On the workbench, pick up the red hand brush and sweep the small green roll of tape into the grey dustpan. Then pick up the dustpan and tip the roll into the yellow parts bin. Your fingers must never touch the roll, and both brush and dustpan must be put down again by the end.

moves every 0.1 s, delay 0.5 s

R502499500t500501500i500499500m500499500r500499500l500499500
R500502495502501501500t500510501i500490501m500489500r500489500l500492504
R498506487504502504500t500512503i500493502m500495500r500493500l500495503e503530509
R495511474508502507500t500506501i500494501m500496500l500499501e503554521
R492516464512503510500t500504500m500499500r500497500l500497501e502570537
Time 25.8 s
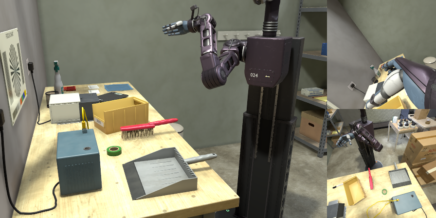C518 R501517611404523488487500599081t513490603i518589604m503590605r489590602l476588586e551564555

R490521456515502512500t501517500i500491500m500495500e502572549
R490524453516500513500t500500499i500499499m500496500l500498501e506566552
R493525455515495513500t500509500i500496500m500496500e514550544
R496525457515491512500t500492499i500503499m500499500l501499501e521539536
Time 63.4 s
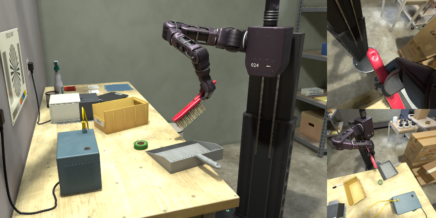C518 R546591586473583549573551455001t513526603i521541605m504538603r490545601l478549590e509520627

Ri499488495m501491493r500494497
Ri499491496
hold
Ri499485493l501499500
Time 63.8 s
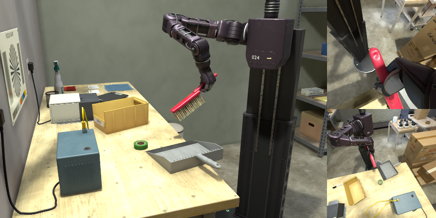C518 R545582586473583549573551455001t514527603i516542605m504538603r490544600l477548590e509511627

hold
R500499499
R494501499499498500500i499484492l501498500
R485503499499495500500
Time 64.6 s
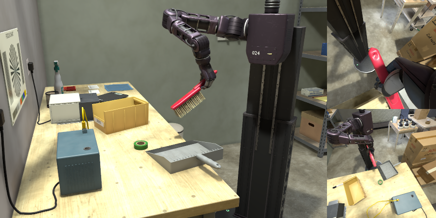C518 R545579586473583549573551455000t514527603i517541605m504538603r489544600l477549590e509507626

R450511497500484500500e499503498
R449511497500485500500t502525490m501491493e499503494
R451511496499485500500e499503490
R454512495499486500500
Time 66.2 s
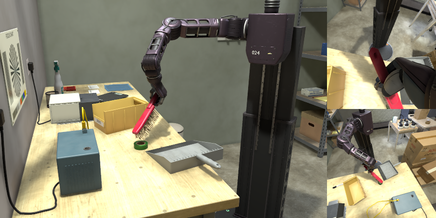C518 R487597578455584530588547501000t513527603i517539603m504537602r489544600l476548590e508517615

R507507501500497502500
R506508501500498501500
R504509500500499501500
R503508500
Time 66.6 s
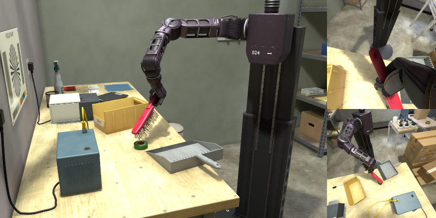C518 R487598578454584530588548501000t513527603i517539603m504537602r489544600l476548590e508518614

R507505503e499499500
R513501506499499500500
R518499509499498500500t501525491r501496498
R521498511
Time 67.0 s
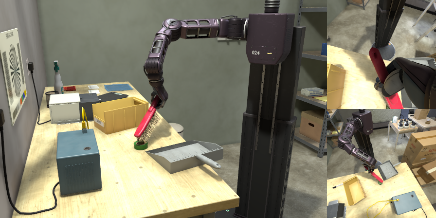C518 R488601578452583529587549505000t513527603i517539603m504537602r489544600l476548590e508519614

R522498512500498500500
R522498511500498500500
R522499511
R522499511499498500500
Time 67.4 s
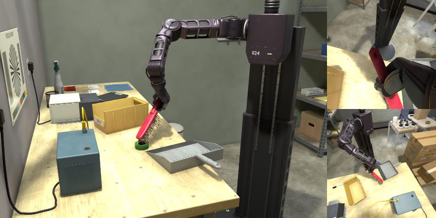C518 R492603580451583528587549506000t513527603i517539603m504537602r489544600l476548590e508519615

R522499511
R522499512500498500500
R522499511500498500500
R523499511500498500500
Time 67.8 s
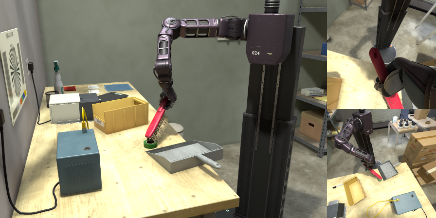C518 R500603585451583527587549508000t513527603i517539603m504537602r490544601l476548590e508517621

R523499511499498500500
R522499511499498500500
R522499511500498500500
R522499511500498500500
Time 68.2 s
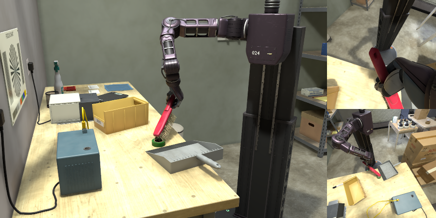C518 R508603589450583525586549511000t513527603i517539603m504537602r490544601l476548590e508517626

R521500511
R520500510499498500500
R518499509
R514499507
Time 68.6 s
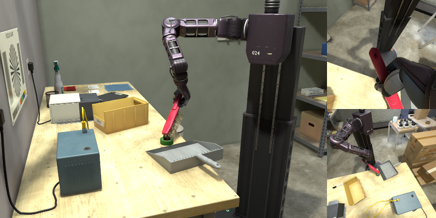C518 R516603594449583524586549513000t512527603i517539603m504537602r490544601l476548590e508518629

R508499504
R504499501
hold
hold
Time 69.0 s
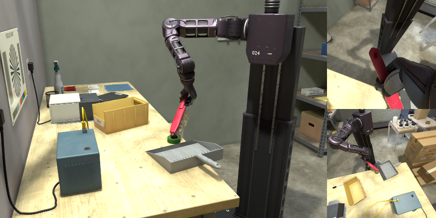C518 R524603598449583522586549515000t512527603i517539603m504538602r490544601l476548590e509519632

R505499501
R509499503t504525491
R511499505
R512499505
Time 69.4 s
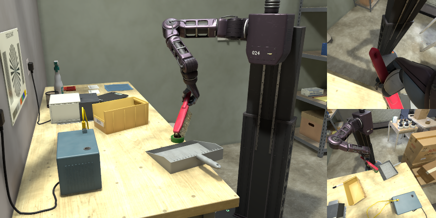C518 R526603599449583522586549515000t512527603i517539603m504538602r490544601l476548590e509519633

R511499505
R509499504
hold
hold
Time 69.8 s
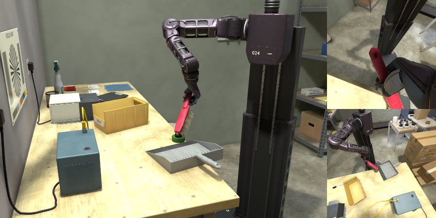C518 R527603600449583522586549515000t513527603i517539603m504538602r490544601l476548590e509519633

hold
R502493499
R502486500
R502481500499499501500
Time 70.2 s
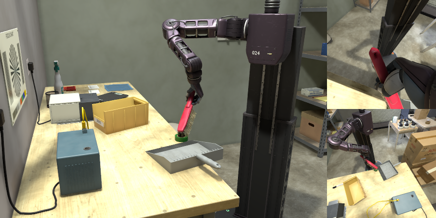C518 R531603602449583522586549515000t513527603i517539603m504538602r490544601l476548590e509520634

R501481502
R500487507498497501500
R499495515497494501500
R498503524495491501500
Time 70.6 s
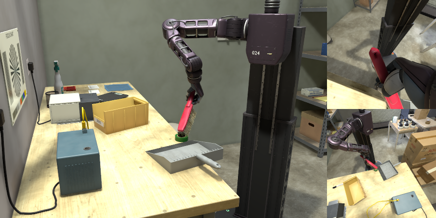C518 R531602602449583522586549515000t513527603i517539603m504538602r490544601l477548590e509519635

R498508531493489501500
R497511535492488502500
R497513536491487502500e532509558
R497518534490487502500e534500551
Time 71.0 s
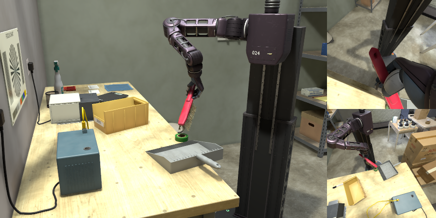C518 R531596603448583520585550517000t513527603i517539603m504538602r490544601l477548590e510518640

R496523531490488502500e529492538
R496530525489490502500e520491524
R496534520489492501500e508492510
R497537516489494501500e499495499
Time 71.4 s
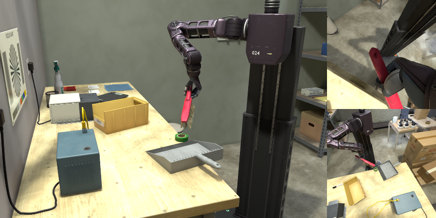C518 R529600615445583504581553525000t513527603i517539603m504538602r490544601l477548590e517522658

R497538513489494500500e493500492
R498537509489496500500e488507486
R498538506490497500500
R498538503490498500500
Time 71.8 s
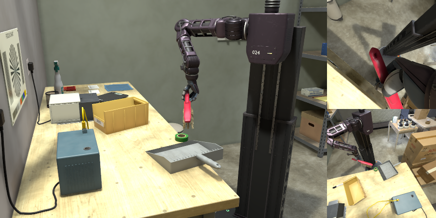C518 R527610626444581484576558529000t513527603i517539603m504538602r490544601l477548590e527520674

R496536500491498499500
R497535499491499499500
R497533498492500499500e495526485
R499527498493500499500
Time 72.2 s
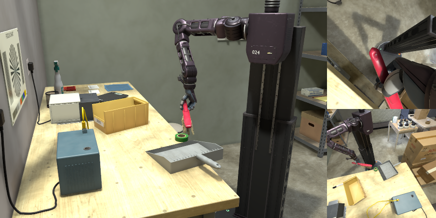C518 R525625631445577469573563526000t513527603i517539603m504538602r490544601l477548590e525520671

R499518499495500500500
R500509499
hold
R500499498499500500500
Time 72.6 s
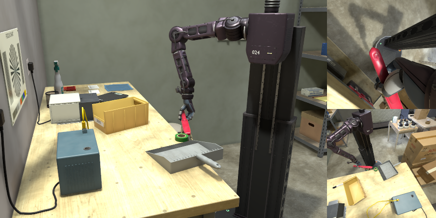C518 R523640631446573459573565520000t513527603i517539603m504538602r490544601l477548590e520528662

hold
hold
hold
hold
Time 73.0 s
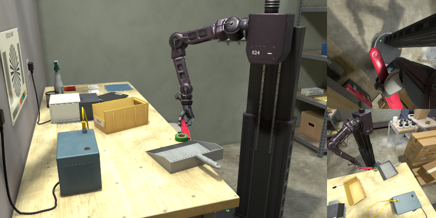C518 R523647631446572455574566516000t513527603i517539603m504538602r490544601l477548590e520536660

hold
R500497496
hold
R500498497t503525491m501490493r501496498l501497499
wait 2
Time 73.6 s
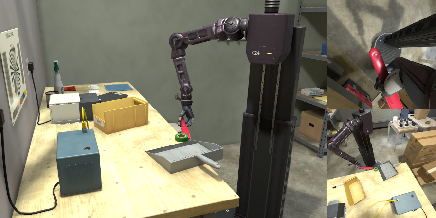C518 R523647631446572455574566516000t513527603i517539603m504538602r490544601l477548590e520536660

hold
R499499493
R498499487
R497499481
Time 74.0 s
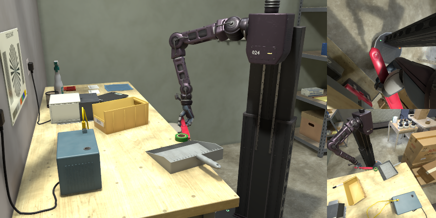C518 R522647631446572455574566516000t513527603i517539603m504538602r490544601l476548590e520536660

R498499478
R500498478
R501497481
R501495488
R501493493
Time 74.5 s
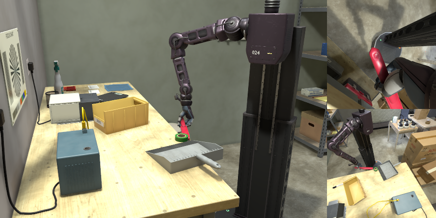C518 R522647629446571455574566516000t513527603i517539603m504538602r490545601l476548590e519536658

R501490497
R500489498
R500490498
R501491498
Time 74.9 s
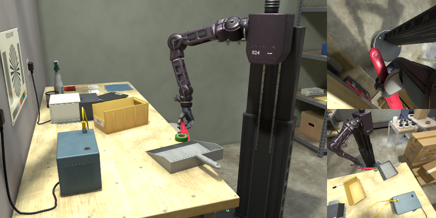C518 R521647621446572455574566516000t513527603i517539603m504538602r490545601l476548590e518537654

R502494495i499488495m501489492l503496499
R504496493
R504498491
R504499492
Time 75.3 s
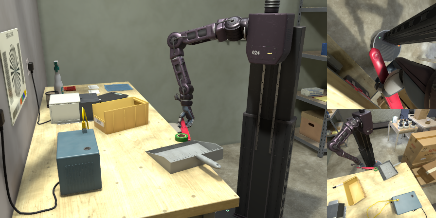C518 R522644619446572455574566517000t512527603i517539603m504538603r490545601l476548590e517535655

R504501493
R503502495t505527490i498486493m501490493r500496498l501497499
R502504497
R501506499
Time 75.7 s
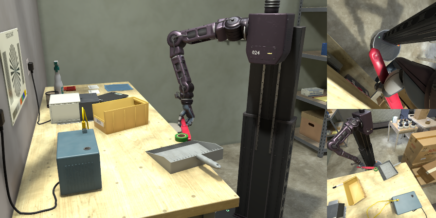C518 R522642618446572455574566517001t512526603i518541605m504538602r490545601l477548591e517534655

R501508500
R501509502t504526490i499487494l502497499
R502507508
R502505517
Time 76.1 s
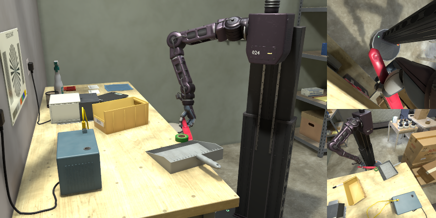C518 R523643615446572455574566516000t512526603i517540604m504538603r490545601l477548591e517536653

R503501529
R503499534
R502497526
hold
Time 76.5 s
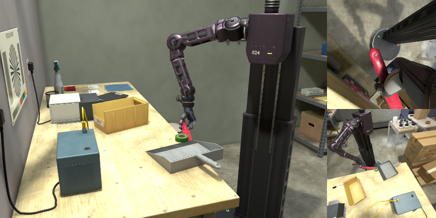C518 R523646616446572455574566516000t513526603i517539604m504538603r490545601l477548591e517538652

hold
hold
R501499498
hold
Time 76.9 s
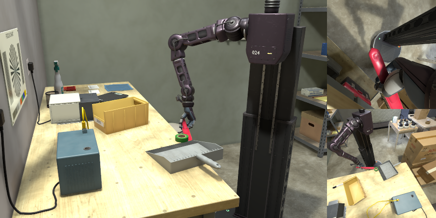C518 R524647627446572455574566516000t513526603i518540604m504538603r490545601l477548591e520537658

hold
R500489500499500500500
R499478503498500500500
R498466506497501500500
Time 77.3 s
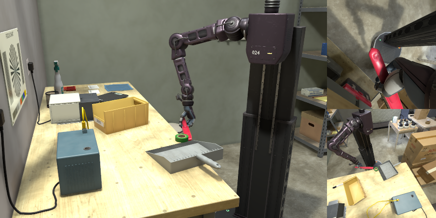C518 R524647628446572455574566516000t513526603i518540604m504538603r490545601l477548591e520537659

R498459507497501500500
R498456506497501500500
R498458503497502500500t505526490r500497499l501497499
R498468495497507500500
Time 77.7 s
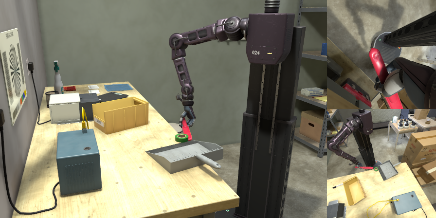C518 R524646629446571455574566516000t513526603i518540604m504538603r490545601l477548591e520536659

R499479486498513500500
R499489479499517500500
R499494476499520500500
R500497474499520500500
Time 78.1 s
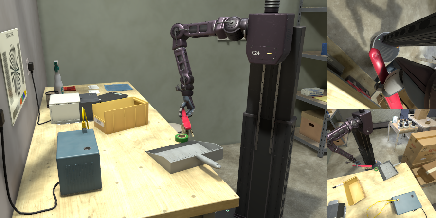C518 R523632632446570454574566514000t513526603i518540604m504538603r490545601l477548591e523523667

R501498474499520500500
R502498474499520500500
R503498474499520500500
R504498475499520500500
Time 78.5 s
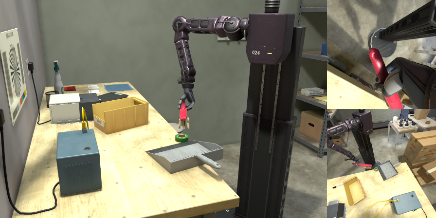C518 R522622628438570463575566499000t513526603i518540604m504538603r489545601l477548590e524517670

R506499476498520499500
R507500476497520499500
R508500476497519499500
R509500477497519499500
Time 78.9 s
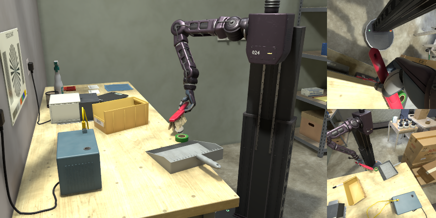C518 R522622619431570479573566480000t513526603i518540604m504538603r489545601l477548590e522522667

R510500477497519499500
R511501477497520498500
R511501477496520498500
R511502477496520498500
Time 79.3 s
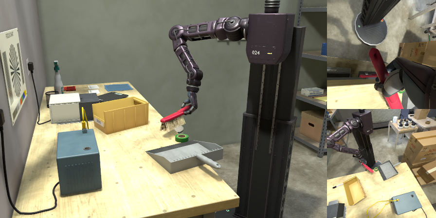C518 R524622611429570498565565460000t513526603i518540604m504538603r489545601l477548590e519529661

R512502478496519499500e497516478
R513502478496519499500
R513502479496519499500
R511502483497516499500
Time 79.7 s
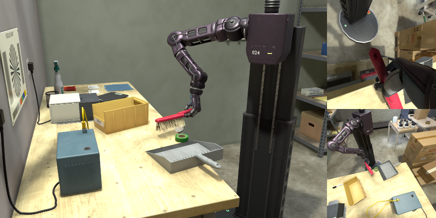C518 R528623601433573517552561440000t513526603i518540604m504538603r489545601l477548590e517538651

R508501487498512499500
R505500493
R503499497499502500500
hold
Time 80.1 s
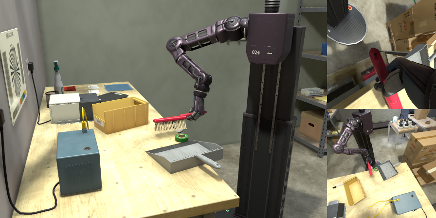C518 R533624593442576530535556425000t513526603i518540604m504538603r489545601l477548590e516545643

hold
hold
hold
hold
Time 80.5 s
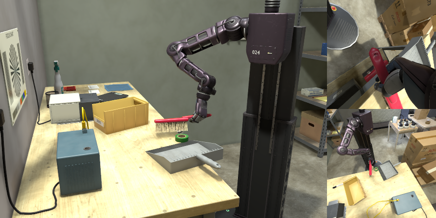C518 R536625589448577536525554420000t513526603i518540604m504538603r489545601l477548590e516548639

R501500501
hold
R501500501
Ri498485492r500496499
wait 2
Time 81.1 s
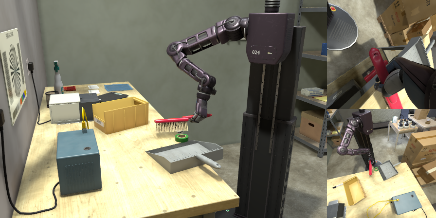C518 R536625589448578536525554420000t513526603i518540604m504538603r489545601l477548590e516548640

R502504495i498489495r501495498
R502509490500499501500
R503509484
R504505481501499501500i498488494
R505501479
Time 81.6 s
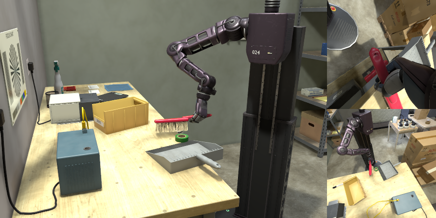C518 R536625590448578536525554420000t513526603i517538603m504538603r489545602l477548590e516548640

R505500479501500502500
R505499479501500502500i499484492
R505498478502500501500
R505497478
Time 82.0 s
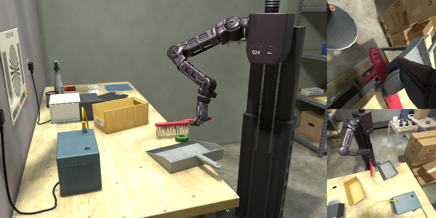C518 R537628585448577536526554420000t513526603i518540604m504538602r489544602l477548590e517552635

R505498477501500501500t503525491i499486493
R505498477e500501475
R506498477501500501500e499497470
R506498475501500501500e499494468
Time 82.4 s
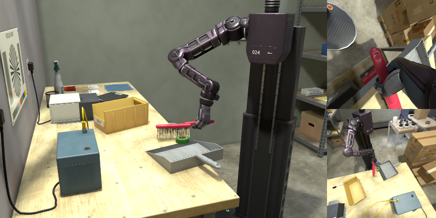C518 R538628577447576537526556421000t514526603i517539604m504538602r489544602l477547590e518555627

R506498474e501494468
R507498474501500501500e502494469
R507498475e503493469
R506498478e503491472
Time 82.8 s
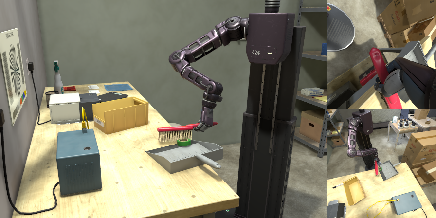C518 R540628569447575538525558422000t513526603i517539604m504537602r489544602l477547590e519557620

R504498482500500501500e502490477
R503499490e501493486
hold
hold
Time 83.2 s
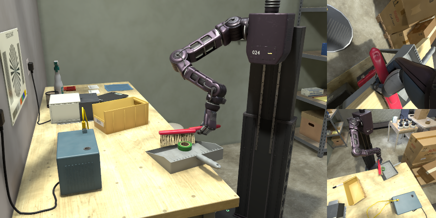C518 R542627559447575540525559423000t513526603i517539604m504537602r489544602l477547590e519555607

Rt503526490r501495497
hold
R500496503
R499490510e493488504
